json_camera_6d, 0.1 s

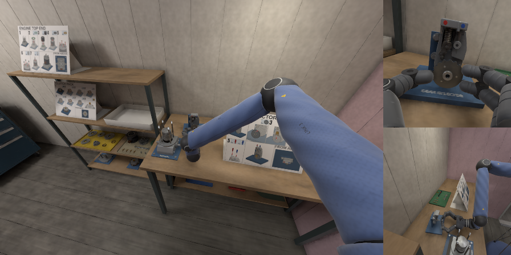R 20 5 924, 4 -57 82, 99 -6 -9, 46, tips 0 -35 159, 15 33 160, -15 33 160. Base. Camera 1453, 0 -79 -62
{"arm": {"position": [0.020, 0.005, 0.924], "rotation": [-0.105, -0.821, -0.562, 0.994, -0.064, -0.092], "gripper": 0.046, "thumb": [0.000, -0.035, 0.159], "index": [0.015, 0.033, 0.160], "middle": [-0.015, 0.033, 0.160]}, "base": [0.000, 0.000, 0.000]}

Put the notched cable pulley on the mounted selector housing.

{"arm": {"position": [0.020, 0.006, 0.935], "rotation": [-0.077, -0.808, -0.584, 0.996, -0.040, -0.076], "gripper": 0.030, "thumb": [0.000, -0.028, 0.156], "index": [0.015, 0.028, 0.158], "middle": [-0.015, 0.028, 0.158]}, "base": [0.000, 0.000, 0.000]}
